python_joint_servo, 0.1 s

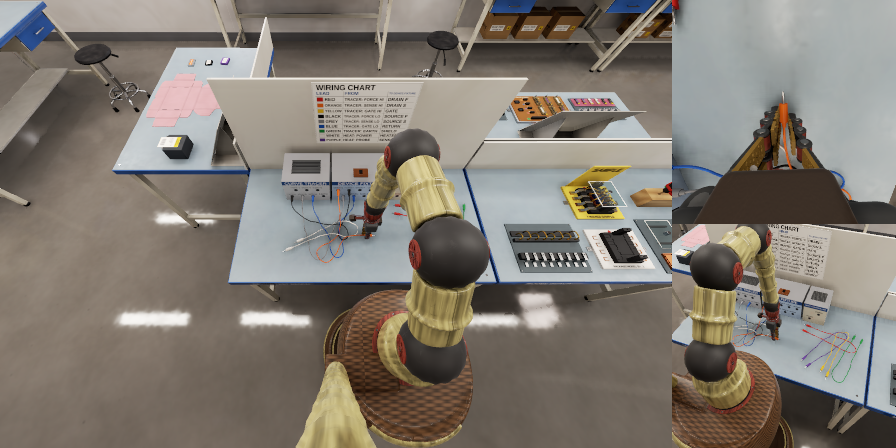R joints -5 38 48 83 0 11 95, 516 40 19, 0 0 -100, -100 1 0, 11. Torso joints 413. Base. Head 0 63. Camera 41 192 1084, 45 0 -89, 0 -100 0
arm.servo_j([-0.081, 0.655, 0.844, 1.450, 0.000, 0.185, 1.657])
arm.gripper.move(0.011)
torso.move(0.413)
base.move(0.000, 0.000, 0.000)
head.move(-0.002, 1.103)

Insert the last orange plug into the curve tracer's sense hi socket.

arm.servo_j([-0.081, 0.627, 0.842, 1.470, -0.001, 0.195, 1.658])
arm.gripper.move(0.000)
